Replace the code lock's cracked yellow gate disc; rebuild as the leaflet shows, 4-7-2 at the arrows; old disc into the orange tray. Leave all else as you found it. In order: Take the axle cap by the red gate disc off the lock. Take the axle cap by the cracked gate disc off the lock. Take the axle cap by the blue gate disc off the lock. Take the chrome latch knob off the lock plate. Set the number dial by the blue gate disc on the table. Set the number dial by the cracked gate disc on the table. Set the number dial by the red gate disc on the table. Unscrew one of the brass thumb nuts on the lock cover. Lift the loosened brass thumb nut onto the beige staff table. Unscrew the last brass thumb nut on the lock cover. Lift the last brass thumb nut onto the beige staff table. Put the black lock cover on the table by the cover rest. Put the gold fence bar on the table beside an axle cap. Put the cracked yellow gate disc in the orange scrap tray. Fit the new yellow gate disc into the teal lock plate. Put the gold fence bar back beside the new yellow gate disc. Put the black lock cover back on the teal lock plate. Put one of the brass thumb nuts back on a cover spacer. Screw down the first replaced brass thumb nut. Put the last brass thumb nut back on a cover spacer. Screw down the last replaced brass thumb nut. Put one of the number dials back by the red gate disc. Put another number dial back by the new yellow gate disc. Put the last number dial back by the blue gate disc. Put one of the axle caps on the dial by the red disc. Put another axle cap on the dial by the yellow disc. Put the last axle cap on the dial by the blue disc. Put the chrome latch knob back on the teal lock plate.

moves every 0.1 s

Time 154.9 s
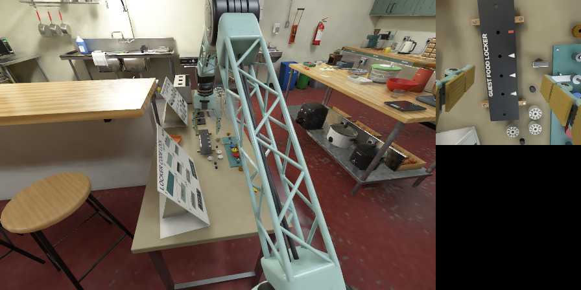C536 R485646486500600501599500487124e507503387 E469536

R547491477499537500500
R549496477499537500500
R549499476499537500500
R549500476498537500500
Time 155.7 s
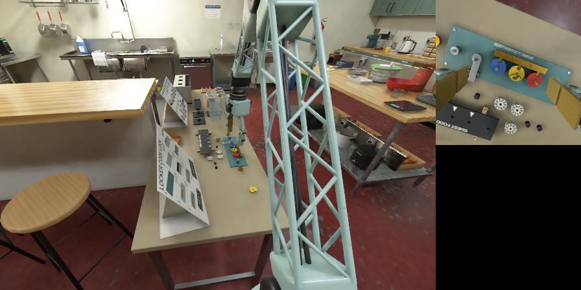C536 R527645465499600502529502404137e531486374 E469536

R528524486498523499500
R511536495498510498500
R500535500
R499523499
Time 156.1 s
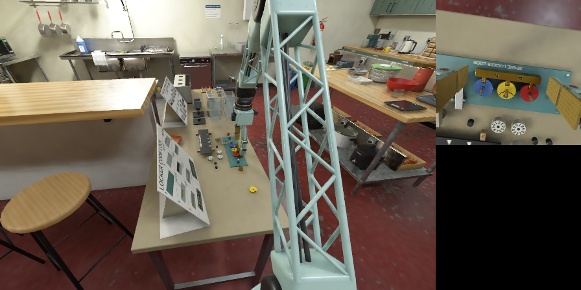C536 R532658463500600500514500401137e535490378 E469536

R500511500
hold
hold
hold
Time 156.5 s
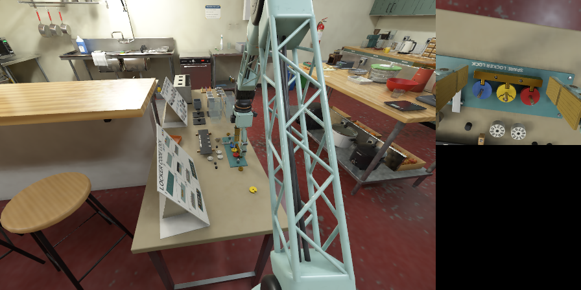C536 R532660463500600500514500401137e534492380 E469536

R499507499
R499513499
R499513500
R500507500
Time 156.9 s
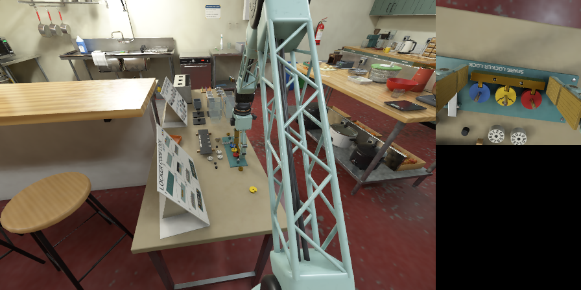C536 R532664463500600500514500401137e534494382 E469536

R500503500
hold
hold
R500500500500500500460
R500500500500500500460
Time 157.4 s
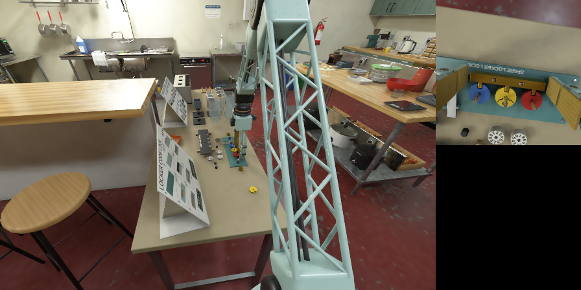C536 R532665463500600500514500401137e534494382 E469536

R500500500500501500460
R500500500500501500460
R500500500500500500490
R500500500500500500490
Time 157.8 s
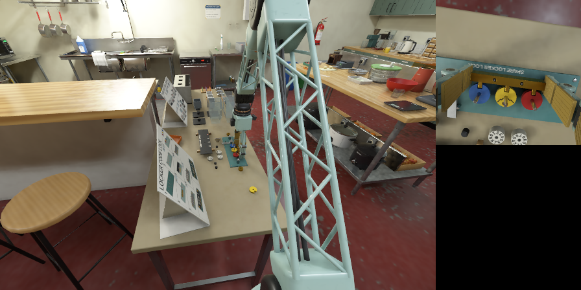C536 R532665463500600500514500401123e534494382 E469536

R500500500500500500490
hold
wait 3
R500491500
R500481500
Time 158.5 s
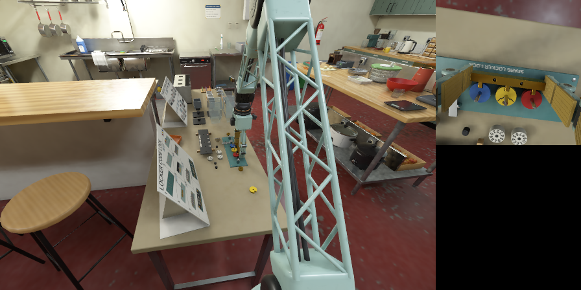C536 R532663462500600500514500401123e534493381 E469536

R500468500
R499462498
R492466483
R484479468
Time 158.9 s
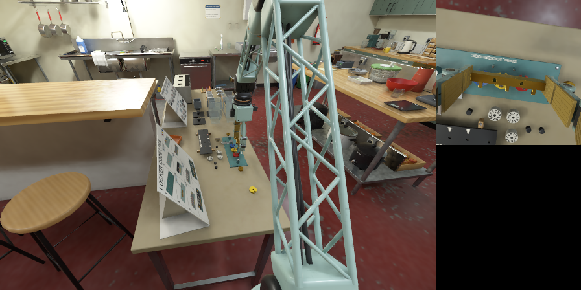C536 R530650460500600500514500401123e533485373 E469536

R478491459
R477496455
R476498454
R477500454
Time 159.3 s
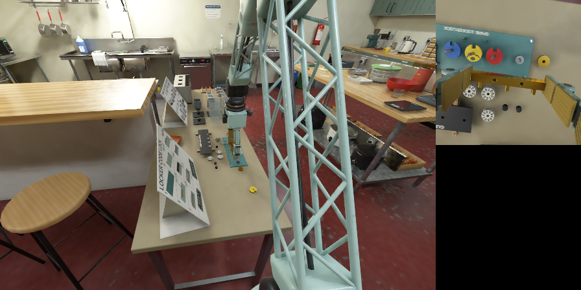C536 R519647438501600502514502401123e527475360 E469536

R477507455
R479516459
R485527471
R491535484
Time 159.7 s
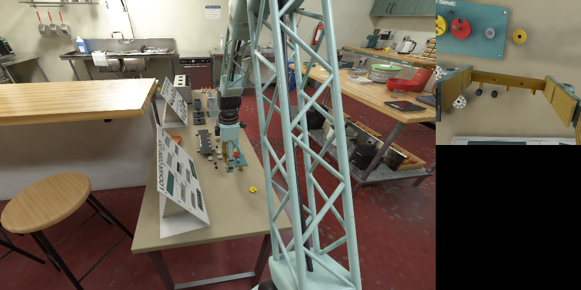C536 R511656423501600501514501401123e522473356 E469536

R497533494
R500524498
R501513499
R500507500
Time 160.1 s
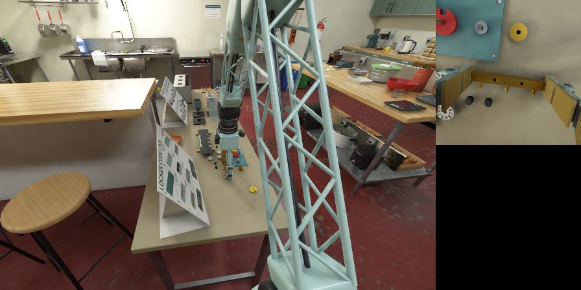C536 R511666422500600500514500401123e520479364 E469536

R500502500
hold
hold
hold
R500501500500500500513
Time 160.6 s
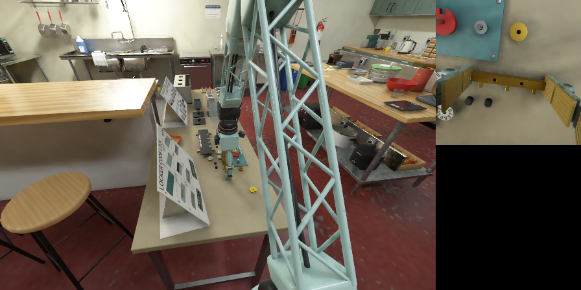C536 R511666422500600500514500401123e520479365 E469536

hold
hold
hold
hold
hold
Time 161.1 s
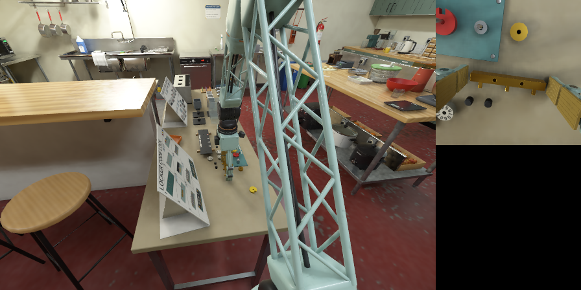C536 R511667422500600500514500401137e520479365 E469536

R500491500
R500483500
R500478499
R500479500500497500460
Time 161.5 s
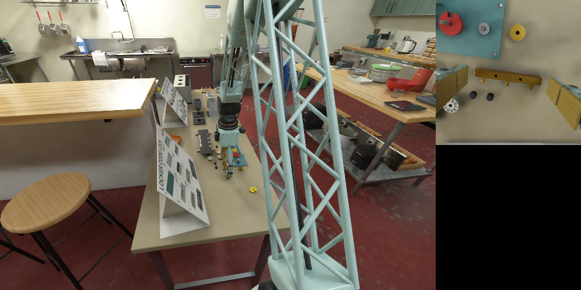C536 R511659422500600500514500401137e521476360 E469536

R501479502500486500460
R502479507500474500460
R506482519499467500500
R510485531499465500460
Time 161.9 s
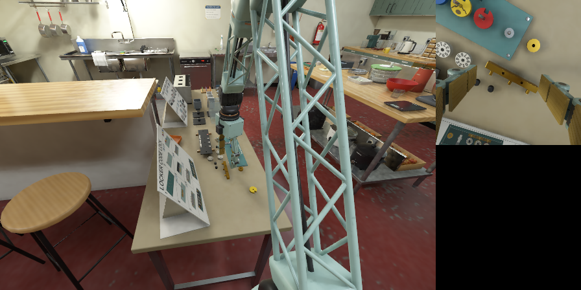C536 R513651428500600500553500415104e523472356 E469536

R514491539499465500460
R515496543500465500460
R516501545501465500466
R515502545501465500500
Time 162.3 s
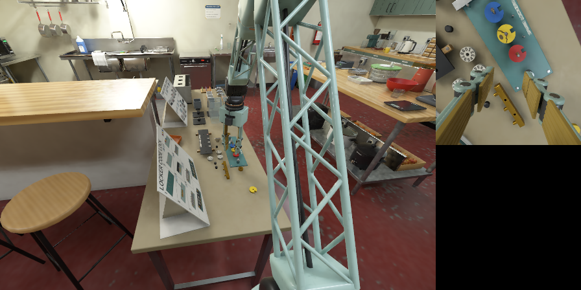C536 R518649444499600499586500449053e527478364 E469536

R515505543502464500500
R513513539502463499500
R510517530502467499500
R506520516502476500500
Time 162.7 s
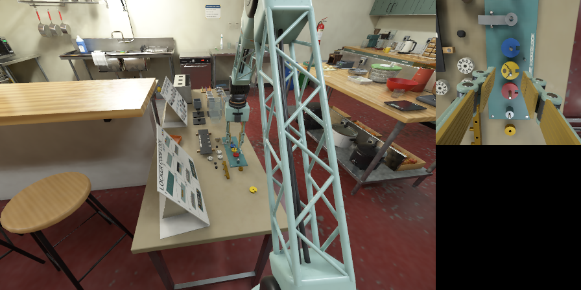C536 R524654461499600498600501506048e530488375 E469536

R502516505502486500500
R500509501
R499503500502499499500
hold
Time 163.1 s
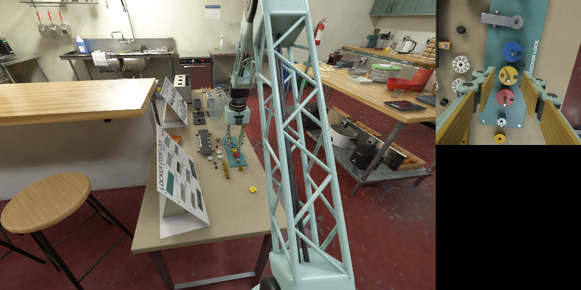C536 R524657462500600500599500514048e530490378 E469536

hold
R501506500
R501511499
R500510500
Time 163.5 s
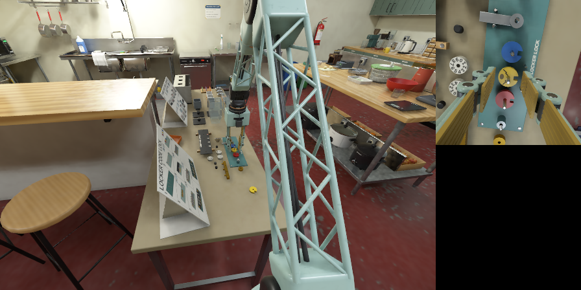C536 R525661461500600500599500514048e530491379 E469536

R500505500
hold
R500501500
hold
R500500500500500500460
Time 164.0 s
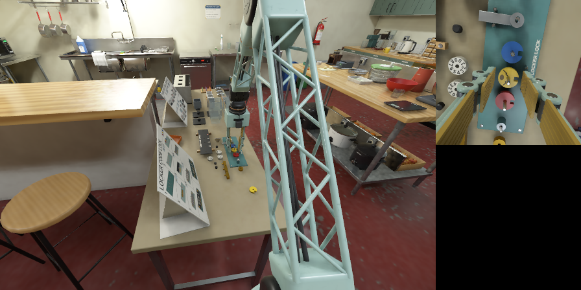C536 R525661461500600500599500514048e530492380 E469536

R500500500500500500460
R500500501500500500460
R500500501500500500460
R500500500500500500490
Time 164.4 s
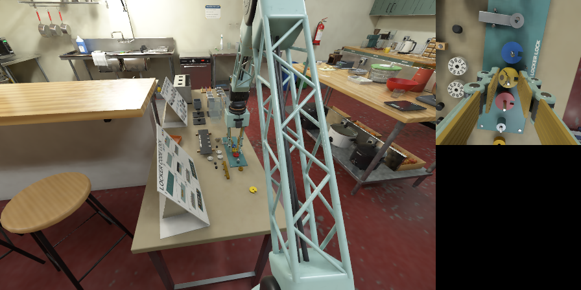C536 R525661462500600500599500514034e530492380 E469536

R500500500500500500490
R500500500500500500490
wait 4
R500490500
R500479500
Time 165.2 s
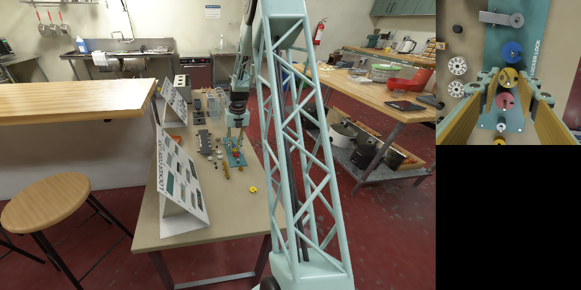C536 R525660461500600500599500514034e530491379 E469536

R500465500
R497459501
R479466505
R459483510499501500500
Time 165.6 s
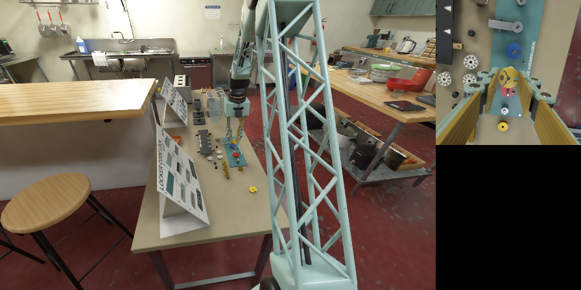C536 R521644463499600501599501514034e528484372 E469536

R447496514
R445499513500501500500
R445501513500501501500
R445501513501502502500
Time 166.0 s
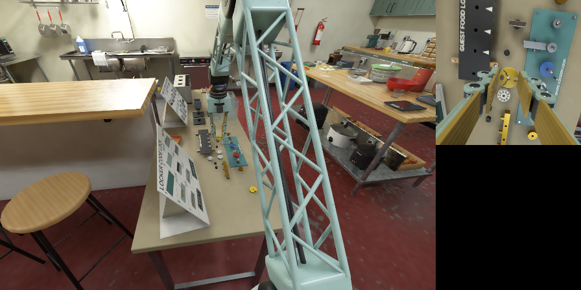C536 R498643468501600499599499512034e515489375 E469536

R445501513
R445501512501501502500
R445501513
R446501513500501501500
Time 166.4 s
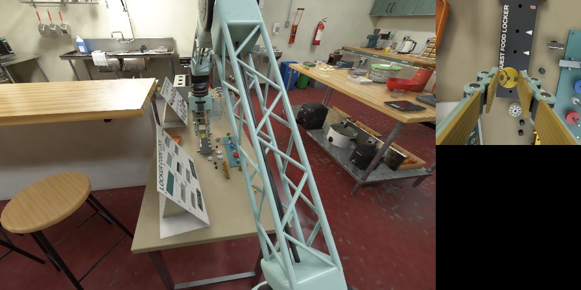C536 R474643474501600500600499510034e502496379 E469536

R446501513
R445501513501501502500
R445501513502502502500
R446502513
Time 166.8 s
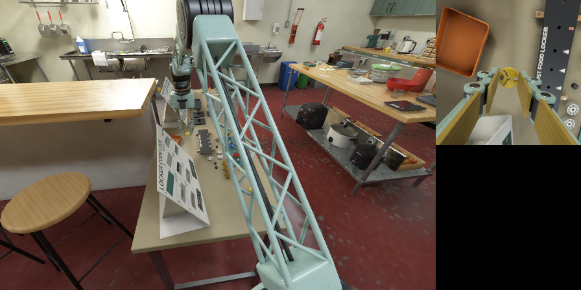C536 R450643480501600499600499507034e489506383 E469536

R446504513501501501500
R448507513
R456519511501501502500
R468529508
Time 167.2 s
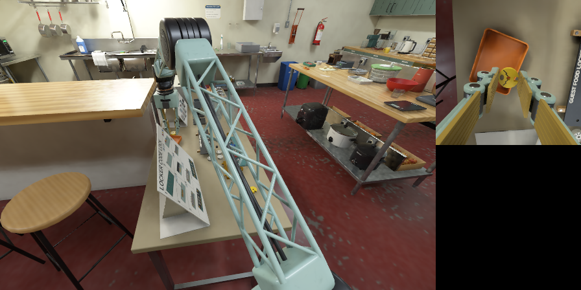C536 R428646485502600499600498506034e476519387 E469536

R483530505501501502500
R493522502501502502500
R499511501
hold
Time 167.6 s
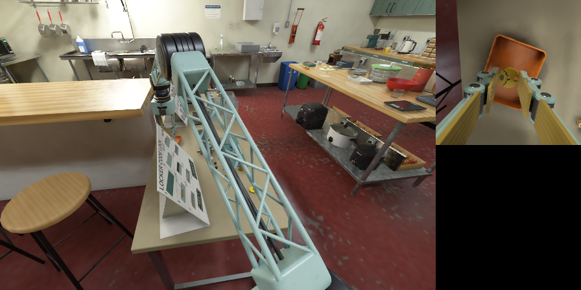C536 R423656486500600499600500504034e473526390 E469536

hold
hold
R502506500
R503512500
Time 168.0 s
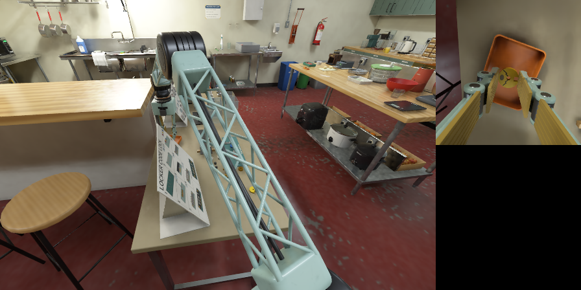C536 R424657486500600500600500504034e473525390 E469536

R502517500
R501517500
R500514500501500500500
R500509500
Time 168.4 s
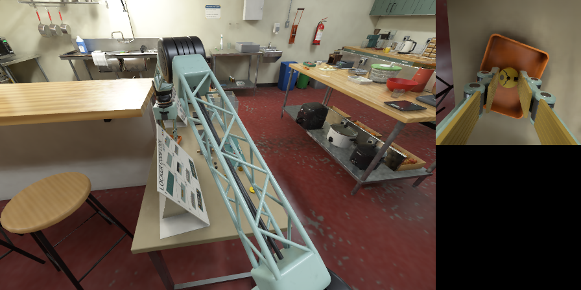C536 R424663486500600499600500504034e473528392 E469536

hold
hold
R500501500500500500514
hold
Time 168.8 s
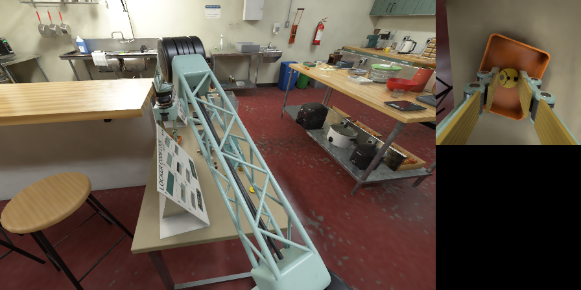C536 R424664486500600500600500504034e472528391 E469536

hold
hold
hold
hold
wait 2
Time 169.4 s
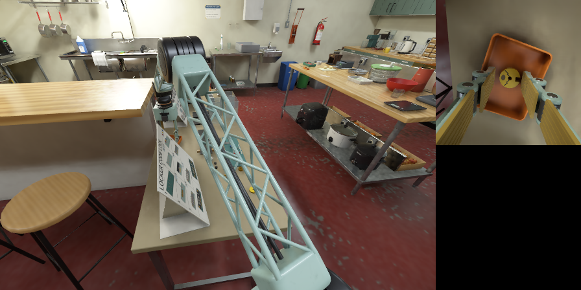C536 R424665486500600500600500504048e472528391 E469536

R499492500
R500484500
R502478498500501500500
R506480495499503500500
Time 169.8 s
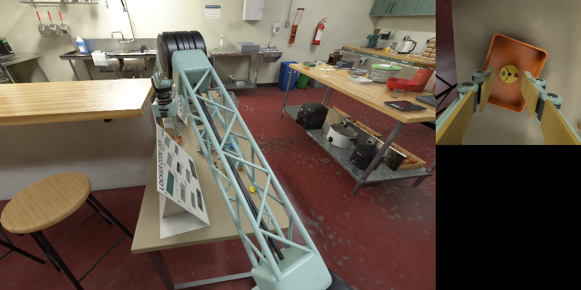C536 R425658486500600501600500503049e473525390 E469536

R519486484499507500500
R534491473500510500500
R541496467500511500500
R542498466499512500500
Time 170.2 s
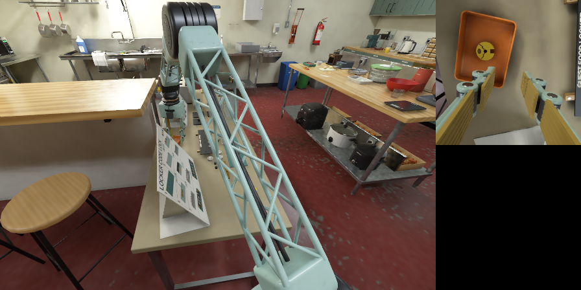C536 R439655474499600502599501488049e481510383 E469536

R542500466498512499500
R542499465498511499500
R542499466498511499500
R543499466498511499500
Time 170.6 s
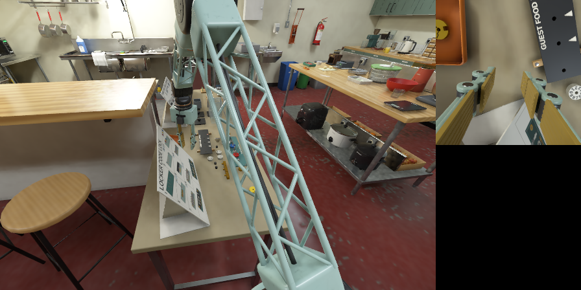C536 R457655459498600502595502470049e491496374 E469536

R542500466498511498500
R542500466498511498500
R542500466498511498500
R542499467498512499500
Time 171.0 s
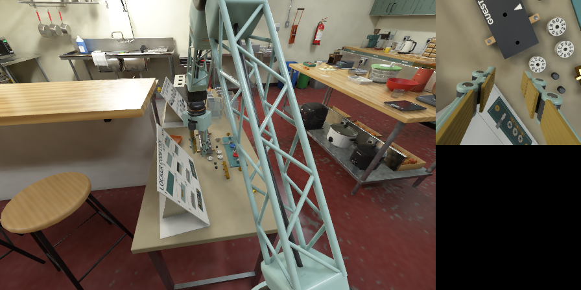C536 R476655444499600502589502454049e501485367 E469536

R541500467498512499500
R542500466497511498500
R542500466497511498500
R542500467498511499500
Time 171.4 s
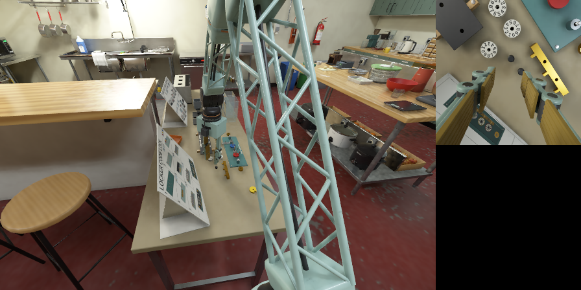C536 R494655429499600502579502439049e511477359 E469536

R542500467498511499500
R542500466498511498500
R542500466498511498500
R542500466498512499500
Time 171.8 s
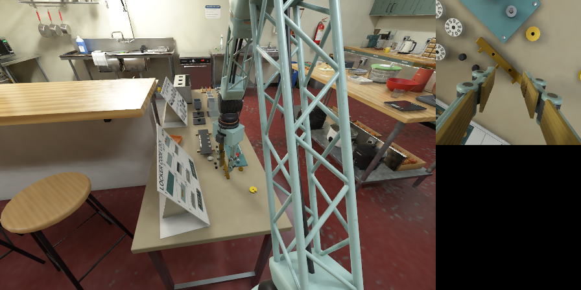C536 R512655414499600502568502427049e522470352 E469536

R542500467498512499500
R541500467499511498500
R541500466499511498500
R541501467498511498500
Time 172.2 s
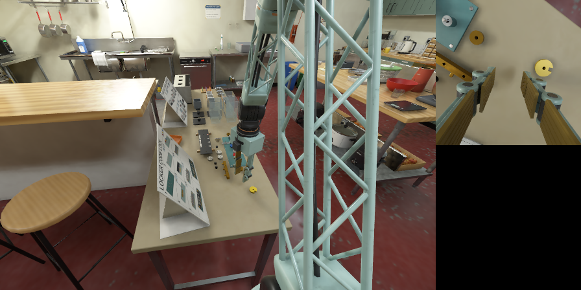C536 R530655399498600502554503416049e532465345 E469536

R538506470498511498500
R532512475498511498500
R521516484498511498500
R510516493498511498500
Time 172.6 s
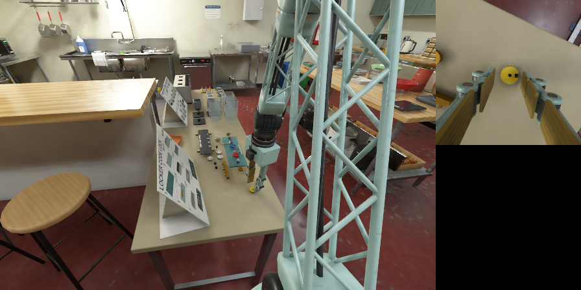C536 R542660389499600501539502408049e541465345 E469536

R502510499
R500504501499502499500
hold
hold
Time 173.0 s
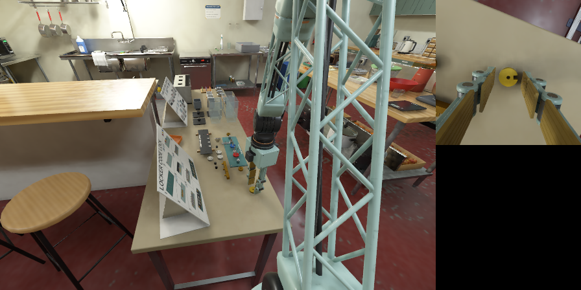C536 R542662389499600500535500406048e541467348 E469536

hold
hold
R499501499500491500500
R498504499500484500500
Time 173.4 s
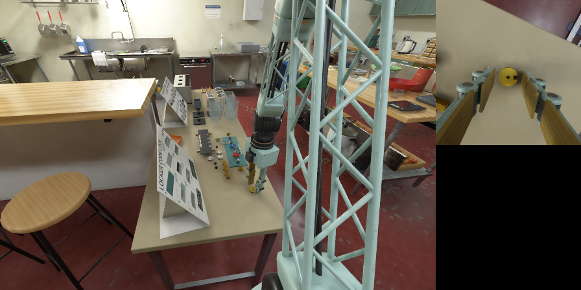C536 R542662389500600500543500410049e541467348 E469536

R498507499500489500500
R500508500500496500500
R500507499
R500505500500500500460
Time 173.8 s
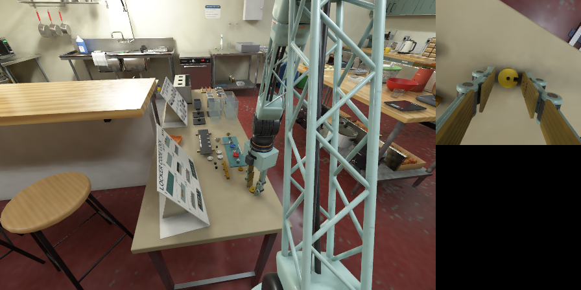C536 R541665389500600500549500413049e540469351 E469536

R500502500500500500460
R500500500500500500460
R500499500500500500462
hold
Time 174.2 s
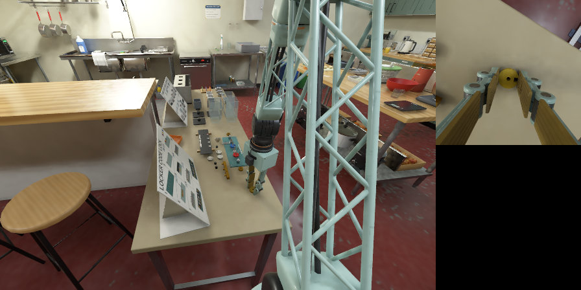C536 R542665389500600500549500413034e540469351 E469536

R500500500
hold
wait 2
R500491500501498500500
R500481501500495500500
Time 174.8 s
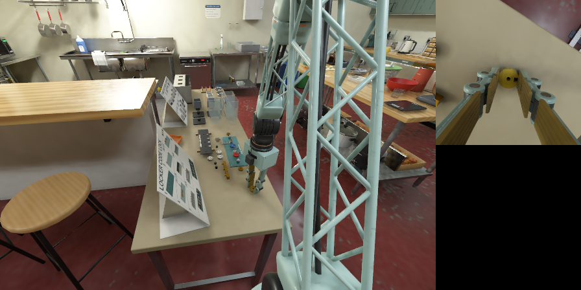C536 R541663389500600501551501414034e540468350 E469536

R498471507500489500500
R496468518500484500500
R492474532499481500500
R490485545499481500500
